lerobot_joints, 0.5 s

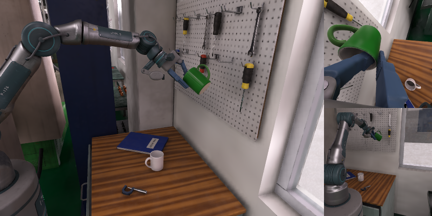R joints 0 32 66 -39 49 -54, 801 -114 551, 56 -47 -68, -72 12 -68, 6. Torso joints 351. Camera 305 -793 757, 45 82 -35, 88 -48 1
{"j1.pos": -0.2, "j2.pos": 32.3, "j3.pos": 66.1, "j4.pos": -38.6, "j5.pos": 49.2, "j6.pos": -54.2, "grip.pos": 7, "t1.pos": 350.8}

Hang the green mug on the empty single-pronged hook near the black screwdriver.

{"j1.pos": -0.5, "j2.pos": 38.5, "j3.pos": 47.8, "j4.pos": -33.0, "j5.pos": 56.7, "j6.pos": -73.4, "grip.pos": 0, "t1.pos": 350.8}
